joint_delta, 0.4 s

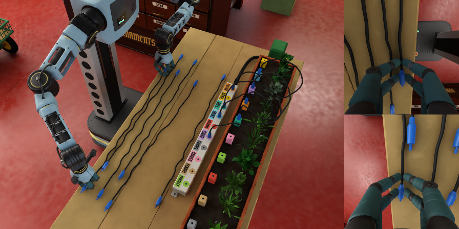R joints -29 75 22 65 82 -78 -31, 306 -675 18, 0 2 -100, 100 0 0, 2, tips 18 -7 132, 19 11 132, -19 11 131, -19 -13 130. L joints 56 22 -87 116 57 -94 91, 305 1 18, 0 -2 -100, -100 2 0, 2, tips 18 8 132, 19 -10 132, -19 -11 131, -19 13 130. Torso joints 666. Base. Camera 842 -1008 1202, -26 53 -81, 90 44 0

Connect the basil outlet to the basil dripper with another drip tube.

R436475645566453422525498t500517491i500478489m500480490r500519491 L525480538521542451521498t500484492i500522488m500519490r500482492 B500500500
